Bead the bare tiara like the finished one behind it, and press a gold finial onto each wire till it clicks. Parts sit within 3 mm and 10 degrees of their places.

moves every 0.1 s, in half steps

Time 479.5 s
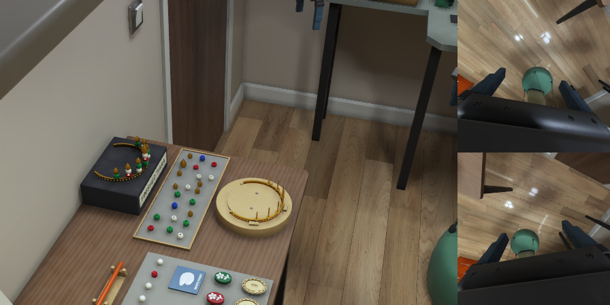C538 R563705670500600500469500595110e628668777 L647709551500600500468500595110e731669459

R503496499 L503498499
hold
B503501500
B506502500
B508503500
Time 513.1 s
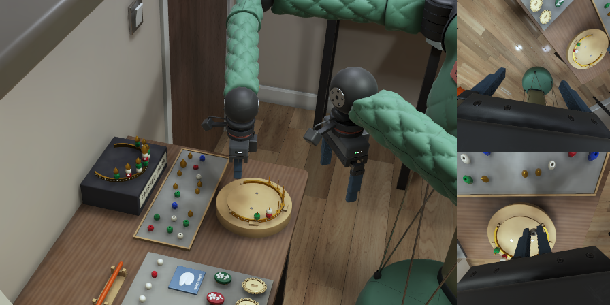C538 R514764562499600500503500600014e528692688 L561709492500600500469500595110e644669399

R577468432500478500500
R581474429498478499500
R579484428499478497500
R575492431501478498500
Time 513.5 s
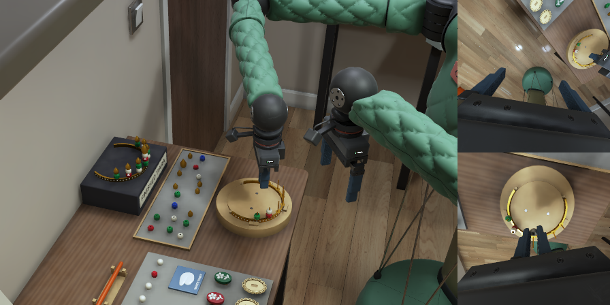C538 R530760547500600500487500599014e524691674 L561709492500600500469500595110e644669399

R563502446500482500500e485504431
R549508459498486499500e490508444
R525506480
R510502497500498500500
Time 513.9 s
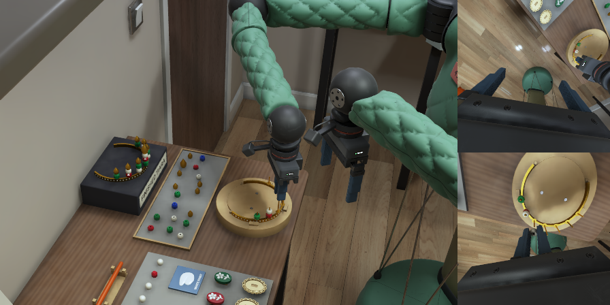C538 R538761539500600500479500598014e522692664 L561709492500600500469500595110e644669399

hold
hold
hold
hold
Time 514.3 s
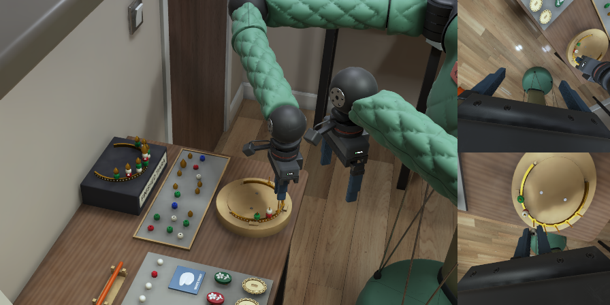C538 R538761539500600500479500598014e521692663 L561709492500600500469500595110e644669399

R499506502
R499516502
R499520502
R501520503
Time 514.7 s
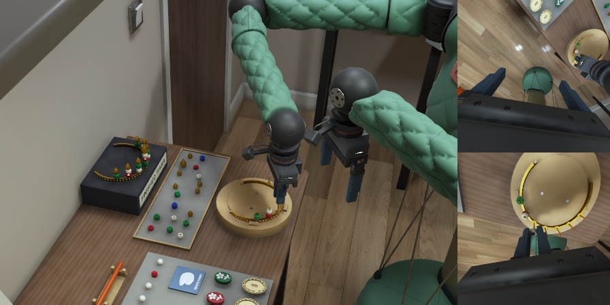C538 R538765539500600500479500598014e522693663 L561709492500600500469500595110e644669399

R501522503
R501528503
R502532501
R502532501
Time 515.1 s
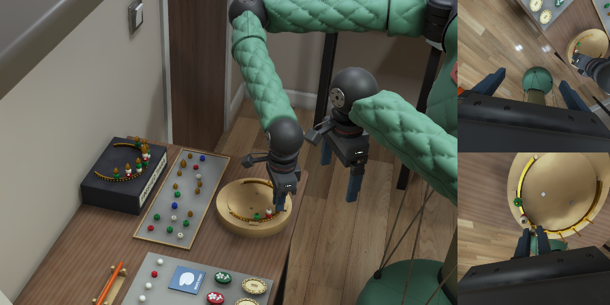C538 R538771539500600500479500598014e522697663 L561709492500600500469500595110e644669399

R501522503
R501512503
hold
hold
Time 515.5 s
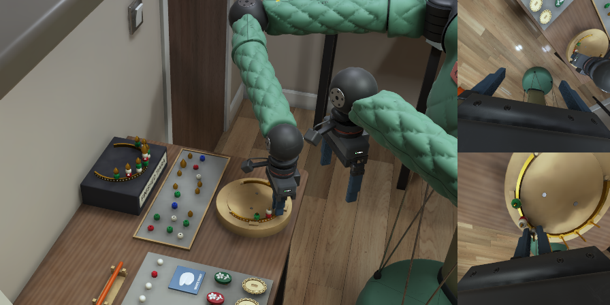C538 R538774539500600500479500598014e522699663 L561709492500600500469500595110e644669399

hold
R501498503
hold
R500498504
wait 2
R503498503
hold
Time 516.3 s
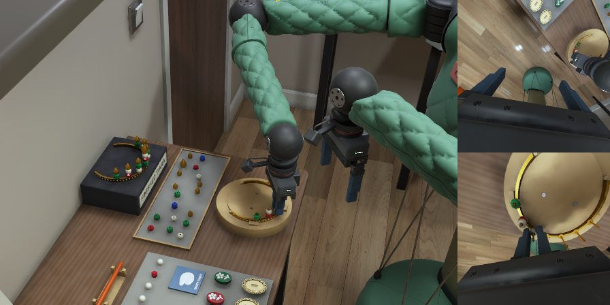C538 R538774540500600500479500598014e522699663 L561709492500600500469500595110e644669399

R501498503500500500510
hold
hold
hold
R501492503
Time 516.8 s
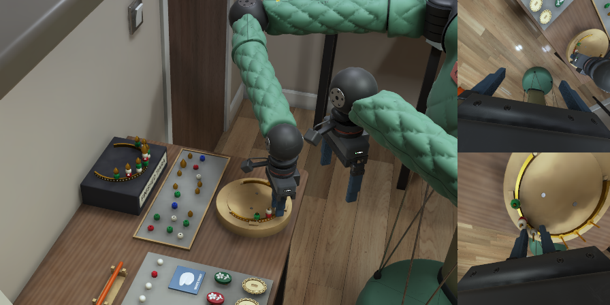C538 R538774540500600500479500598024e522699663 L561709492500600500469500595110e644669399

R501470503
R497446501
R478436500500504500500
R453444498500510500500
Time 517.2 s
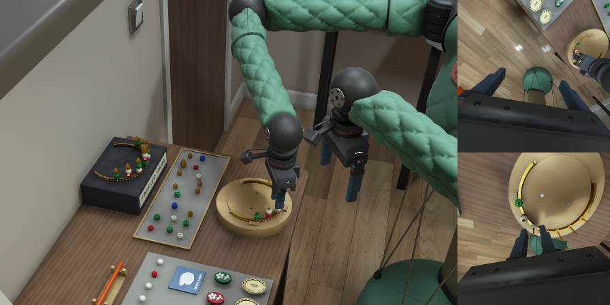C538 R536766539500600500480500598024e522695663 L561709492500600500469500595110e644669399

R420468495500516500500
R399494493500520500500
R386512493499522502500e498506484
R386520493499522502500e498510480
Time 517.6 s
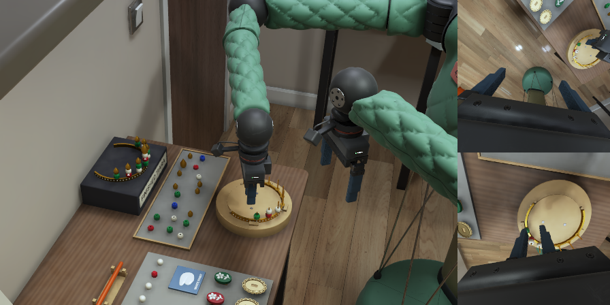C538 R520763538501600501491500600024e522693663 L561709492500600500469500595110e644669399

R388524493499522502500e497516471
R390530494499522502500e496520466
R391534492499522502500
R397538493499520502500
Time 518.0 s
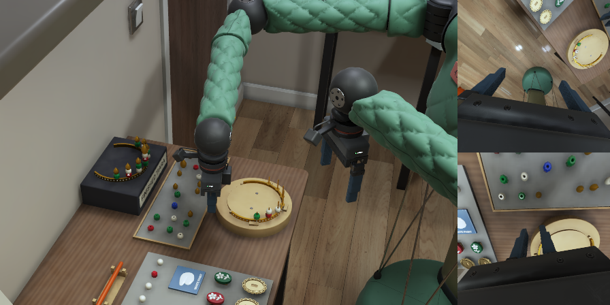C538 R496769536500600500507500600024e521695658 L561709492500600500469500595110e644669399

R415534496499516502500
R439526497499512502500
R466512499
hold
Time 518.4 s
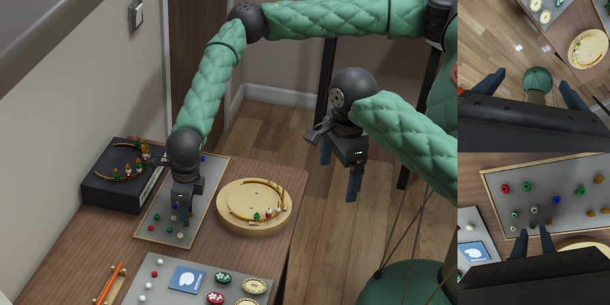C538 R480776535500600500518500598024e521699653 L561709492500600500469500595110e644669399

hold
hold
hold
hold
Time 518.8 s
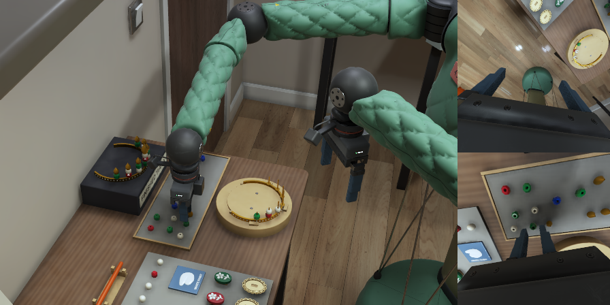C538 R480776535500600500518500598024e521698653 L561709492500600500469500595110e644669399

R502514501
R503528499
R504534500
R502530501
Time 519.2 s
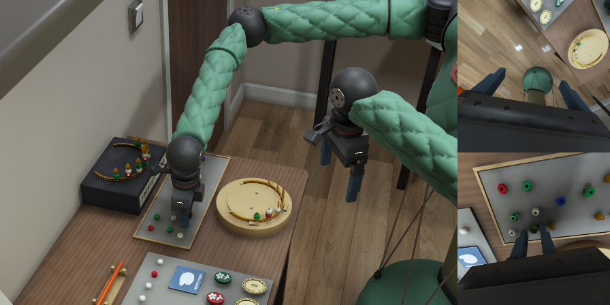C538 R480782534500600500518500598024e521701652 L561709492500600500469500595110e644669399

R501518503
R501506503
hold
R501498503500502500494
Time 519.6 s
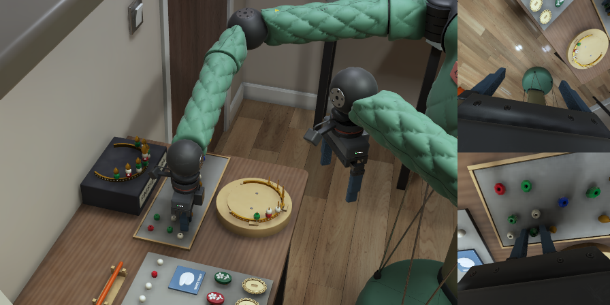C538 R480784534500600500518500598024e521702652 L561709492500600500469500595110e644669399

hold
R502496501500500500494
R502496501498500499494
R501496503498500499494
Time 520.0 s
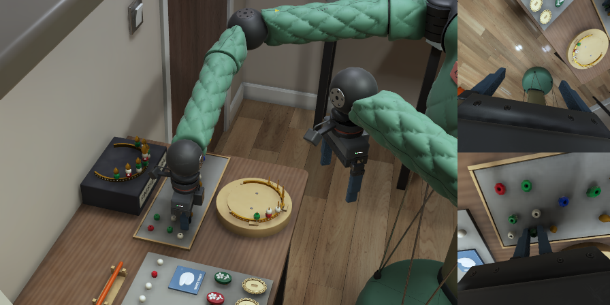C538 R480784534500600500518500598016e521703652 L561709492500600500469500595110e644669399

R500498504500500500500
R507486503
R516466502500498500500
R535444504500494500500
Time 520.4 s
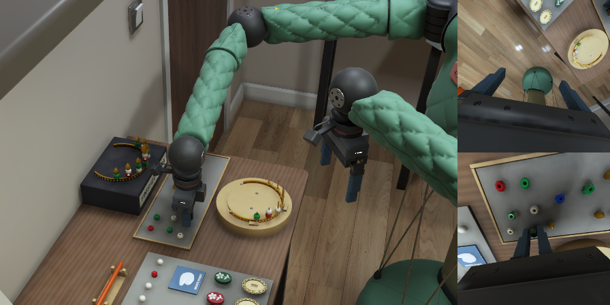C538 R482780535500600500517500598015e521701653 L561709492500600500469500595110e644669399

R560434507500490500500
R581434509500486500500
R591442511500484500500
R598450510500482500500
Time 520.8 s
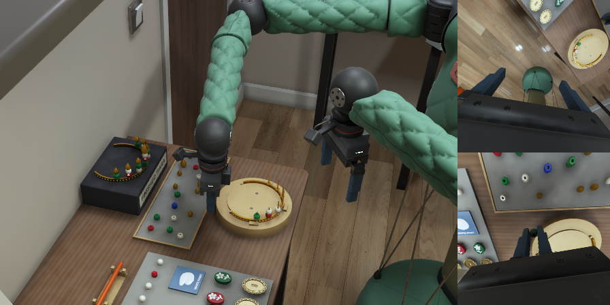C538 R498767536499600500507500600015e521695659 L561709492500600500469500595110e644669399

R599458510501484498500
R604464510501482498500e501488509
R604468510501482498500e500486506
R608476511501482498500
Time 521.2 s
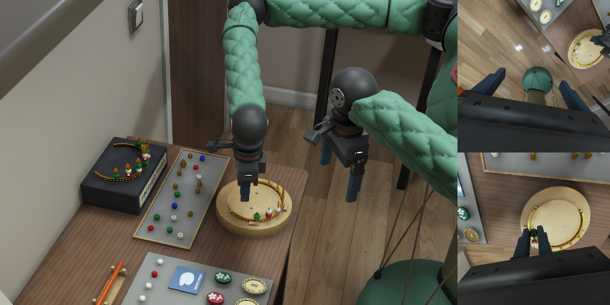C538 R516761537499600500496500600015e521691663 L561709492500600500469500595110e644669399

R609488512501482498500
R595498511499484497500
R574506509498488499500
R547508506500492500500
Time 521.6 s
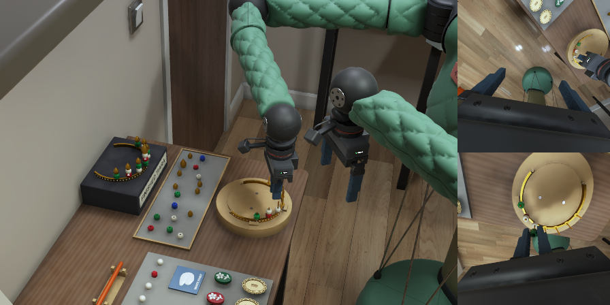C538 R537761539500600500484500599015e522692664 L561709492500600500469500595110e644669399

R522504505
R506500502
hold
hold
R501506503
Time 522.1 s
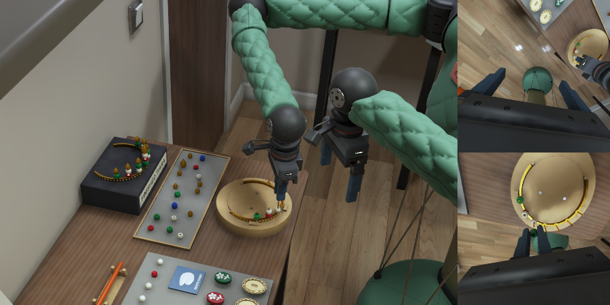C538 R538761539500600500483500599015e522692663 L561709492500600500469500595110e644669399

R503516503
R503520503
R501520503
R499524502
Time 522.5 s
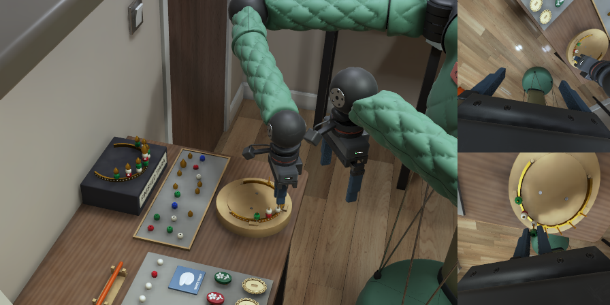C538 R538765539500600500483500599015e522695663 L561709492500600500469500595110e644669399

R501528503
R502524501
R502514501
hold
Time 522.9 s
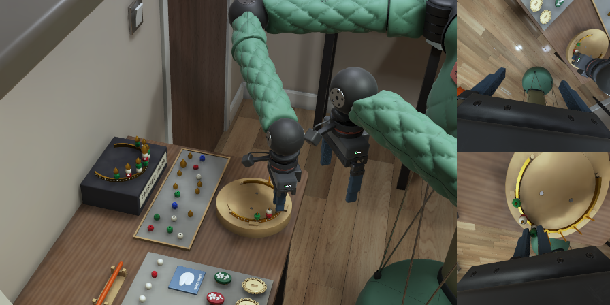C538 R538771539500600500483500599015e522698663 L561709492500600500469500595110e644669399

R503500503
hold
R501498503
hold
hold
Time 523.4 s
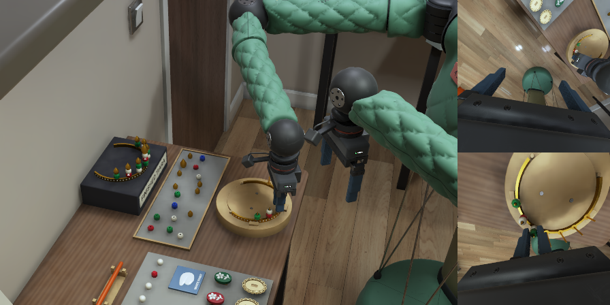C538 R538771539500600500483500599015e522698663 L561709492500600500469500595110e644669399

R501496503500500500510
R501496503500500500509
hold
hold
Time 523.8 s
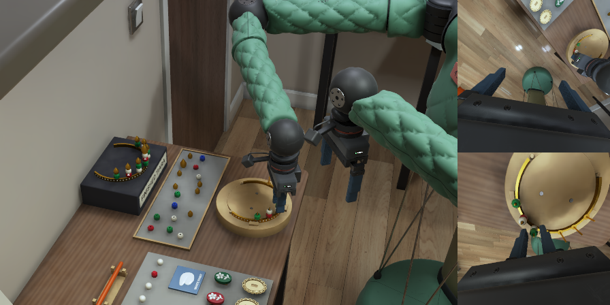C538 R538771539500600500483500599024e522698663 L561709492500600500469500595110e644669399

R501486503
R501464503e498480495
R484454508
R452458517
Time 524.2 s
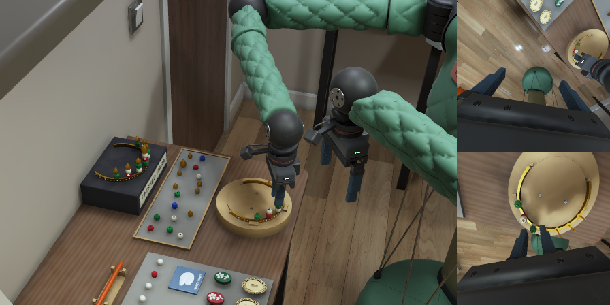C538 R536765540500600500483500599024e522694664 L561709492500600500469500595110e644669399

R423476529
R406486535
R398500538
R396506538
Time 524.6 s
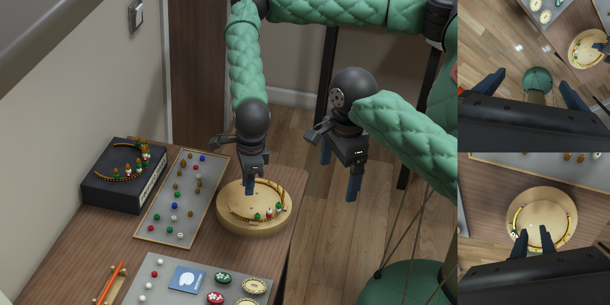C538 R516763547500600500483500599024e523692671 L561709492500600500469500595110e644669399

R401510537
R401512537
R401518537
R400522539e501508503
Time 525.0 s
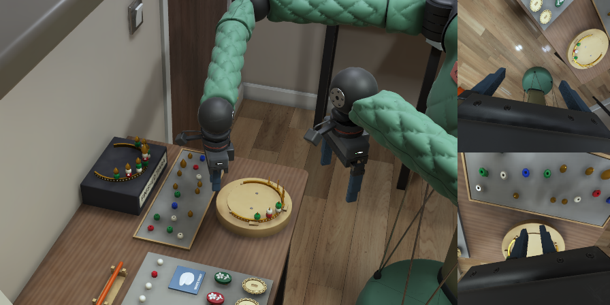C538 R498766553500600500483500599024e524693676 L561709492500600500469500595110e644669399

R400528539
R406530535
R416534531
R434532525
